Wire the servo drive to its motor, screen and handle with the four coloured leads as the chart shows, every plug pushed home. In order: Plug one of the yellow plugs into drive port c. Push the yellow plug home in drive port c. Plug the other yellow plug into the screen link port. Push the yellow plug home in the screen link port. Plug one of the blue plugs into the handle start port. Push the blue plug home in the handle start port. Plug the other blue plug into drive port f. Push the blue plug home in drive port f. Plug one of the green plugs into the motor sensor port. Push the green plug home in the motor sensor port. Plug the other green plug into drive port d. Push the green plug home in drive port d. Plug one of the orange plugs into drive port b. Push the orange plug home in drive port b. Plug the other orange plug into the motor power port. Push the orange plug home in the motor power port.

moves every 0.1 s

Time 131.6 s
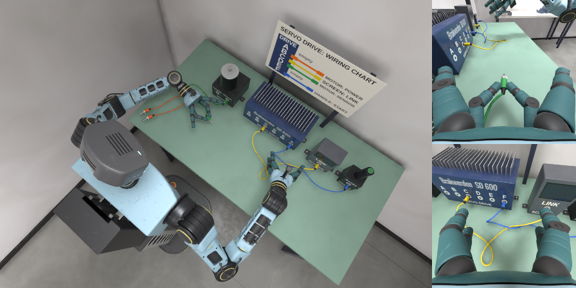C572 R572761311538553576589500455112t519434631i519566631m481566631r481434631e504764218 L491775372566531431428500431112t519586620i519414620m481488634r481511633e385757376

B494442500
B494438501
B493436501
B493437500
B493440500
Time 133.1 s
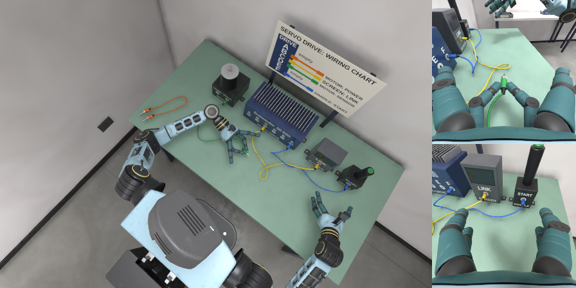C572 R611761271538553576590500455112t519434631i519566631m481566631r481434631e545764177 L530775333566531431428500431112t519586620i519414620m481488634r481511633e426757334

hold
hold
hold
hold
L500497499505498505500
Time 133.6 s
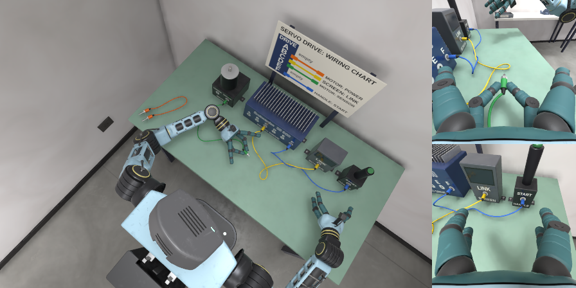C572 R612761271538553576589500455112t519434631i519566631m481566631r481434631e545764177 L530775333566531432428500431112t519586620i519414620m481488634r481511633e427757334

L503494498509496509500
L506490498510488511500
L508488500507480509500
L510486501504474506500
L510485502502470502500
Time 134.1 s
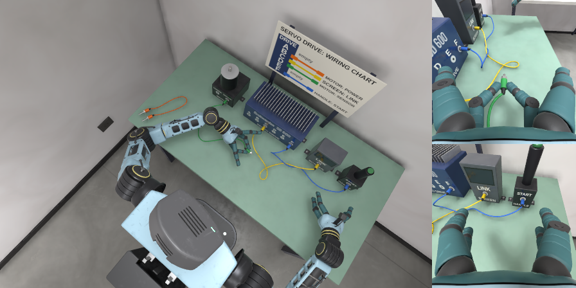C572 R612761271538553576590500455112t519434631i519566631m481566631r481434631e545764177 L534772333574547452446500416112t519586620i519414620m481488634r481511633e421754337

L511485502501469500500
L511485502500469500500
L511487502500469499500
L512488502500469499500
L512490502500469499500
